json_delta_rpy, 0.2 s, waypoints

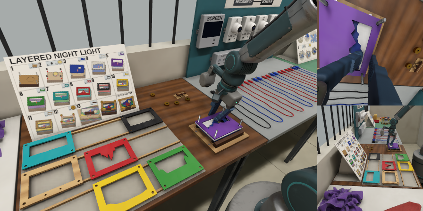R 448 24 49, 18 5 -98, 94 28 19, 21. Base. Camera -65 399 503, 78 -21 -59, -22 -97 5

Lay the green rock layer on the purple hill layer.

{"arm": {"position": {"x": 0.0, "y": 0.0, "z": 6.0}, "rotation": {"roll": 0.1, "pitch": -0.1, "yaw": 0.1}}, "base": {"forward": -0.2, "left": -0.1, "turn_left": 0.0}}
